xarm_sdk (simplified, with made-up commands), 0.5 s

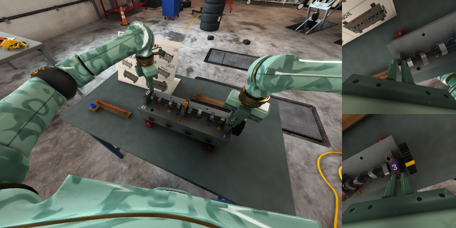R 397 -181 165, 0 0 -100, -44 -90 0, 12. L 549 175 165, 0 0 -100, -79 -61 0, 12. Base. Camera 134 11 530, 59 9 -80, 15 -99 0
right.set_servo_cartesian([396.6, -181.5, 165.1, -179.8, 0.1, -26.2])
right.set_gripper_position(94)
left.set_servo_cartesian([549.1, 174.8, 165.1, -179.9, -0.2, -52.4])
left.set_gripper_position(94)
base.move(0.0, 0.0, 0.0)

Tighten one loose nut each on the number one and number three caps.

right.set_servo_cartesian([397.6, -182.7, 165.1, -180.1, -0.2, -38.7])
right.set_gripper_position(187)
left.set_servo_cartesian([549.3, 175.0, 164.9, -179.9, -0.1, -64.5])
left.set_gripper_position(187)
